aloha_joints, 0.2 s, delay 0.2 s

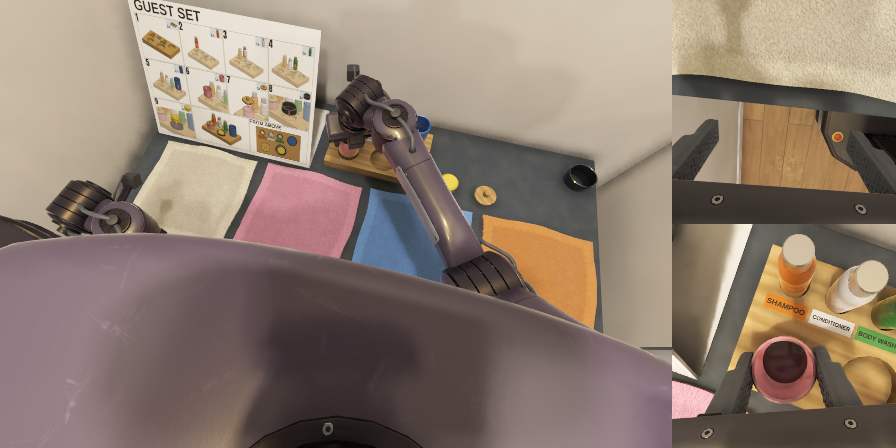R joints 29 -9 -36 69 -22 -78 37, 565 97 873, 32 13 -94, 39 -92 1, 49. L joints -23 -8 38 122 42 -102 -80, 210 440 842, 0 0 -100, 0 -100 0, 110. Torso joints 792. Base. Head 14 68. Camera 109 16 1477, 36 9 -93, 24 -97 0
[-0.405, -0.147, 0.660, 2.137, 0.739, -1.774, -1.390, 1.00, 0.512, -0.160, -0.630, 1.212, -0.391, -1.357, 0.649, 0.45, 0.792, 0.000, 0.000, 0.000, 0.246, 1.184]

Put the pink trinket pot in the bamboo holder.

[-0.404, -0.146, 0.660, 2.137, 0.739, -1.774, -1.390, 1.00, 0.511, -0.156, -0.640, 1.203, -0.385, -1.343, 0.651, 0.39, 0.792, 0.000, 0.000, 0.000, 0.246, 1.184]
